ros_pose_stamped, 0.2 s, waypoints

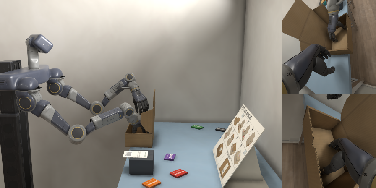R 635 14 865, 2 1 -100, 66 75 2, 93, tips 14 -9 123, 21 97 126, 3 103 124, -13 99 121, -28 100 105. L 621 222 979, 10 6 -99, -49 87 0, 40, tips 15 -19 124, 21 -74 125, 3 -74 125, -13 -75 122, -27 -77 109. Base. Camera 728 -1708 1486, -5 98 -20, 100 5 -1
right_pose: {position: {x: 0.6353, y: 0.0139, z: 0.8651}, orientation: {x: 0.354, y: 0.935, z: 0.008, w: 0.008}}
right_gripper: {position: 0.0935}
right_thumb: {thumb_x: 0.0144, thumb_y: -0.0088, thumb_z: 0.1233}
right_index: {index_x: 0.0207, index_y: 0.0969, index_z: 0.1260}
right_middle: {middle_x: 0.0033, middle_y: 0.1025, middle_z: 0.1243}
right_ring: {ring_x: -0.0125, ring_y: 0.0993, ring_z: 0.1213}
right_little: {little_x: -0.0277, little_y: 0.0996, little_z: 0.1046}
left_pose: {position: {x: 0.6205, y: 0.2223, z: 0.9785}, orientation: {x: -0.253, y: 0.966, z: 0.015, w: 0.056}}
left_gripper: {position: 0.0402}
left_thumb: {thumb_x: 0.0151, thumb_y: -0.0190, thumb_z: 0.1242}
left_index: {index_x: 0.0209, index_y: -0.0743, index_z: 0.1255}
left_middle: {middle_x: 0.0035, middle_y: -0.0740, middle_z: 0.1251}
left_ring: {ring_x: -0.0128, ring_y: -0.0754, ring_z: 0.1217}
left_little: {little_x: -0.0271, little_y: -0.0771, little_z: 0.1091}
base: {forward: 0.0000, left: 0.0000, turn_left: 0.000}

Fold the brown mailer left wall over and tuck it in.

right_pose: {position: {x: 0.6314, y: 0.0112, z: 0.8396}, orientation: {x: 0.353, y: 0.935, z: -0.002, w: -0.001}}
right_gripper: {position: 0.0897}
right_thumb: {thumb_x: 0.0154, thumb_y: -0.0049, thumb_z: 0.1242}
right_index: {index_x: 0.0207, index_y: 0.0990, index_z: 0.1256}
right_middle: {middle_x: 0.0042, middle_y: 0.1014, middle_z: 0.1252}
right_ring: {ring_x: -0.0125, ring_y: 0.0996, ring_z: 0.1213}
right_little: {little_x: -0.0275, little_y: 0.1001, little_z: 0.1054}
left_pose: {position: {x: 0.6289, y: 0.2367, z: 0.9807}, orientation: {x: -0.324, y: 0.946, z: 0.017, w: 0.021}}
left_gripper: {position: 0.0400}
left_thumb: {thumb_x: 0.0153, thumb_y: -0.0192, thumb_z: 0.1240}
left_index: {index_x: 0.0209, index_y: -0.0742, index_z: 0.1249}
left_middle: {middle_x: 0.0035, middle_y: -0.0741, middle_z: 0.1251}
left_ring: {ring_x: -0.0128, ring_y: -0.0755, ring_z: 0.1217}
left_little: {little_x: -0.0272, little_y: -0.0772, little_z: 0.1091}
base: {forward: -0.0001, left: 0.0000, turn_left: 0.000}
